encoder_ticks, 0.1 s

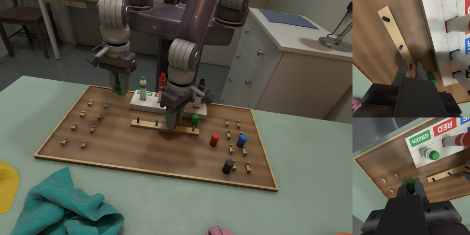R joints -7 29 27 99 1 24 -164, 434 -145 100, 0 1 -100, 17 99 1, 21. L joints -20 45 30 75 -1 31 -101, 480 41 44, 0 0 -100, -85 52 0, 27. Torso joints 717. Base. Camera 941 51 465, -75 -1 -66, -12 99 12
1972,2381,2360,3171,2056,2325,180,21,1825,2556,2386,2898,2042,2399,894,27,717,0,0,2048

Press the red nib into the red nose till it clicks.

1972,2381,2360,3171,2056,2325,180,0,1825,2556,2386,2898,2042,2399,894,6,717,0,0,2048
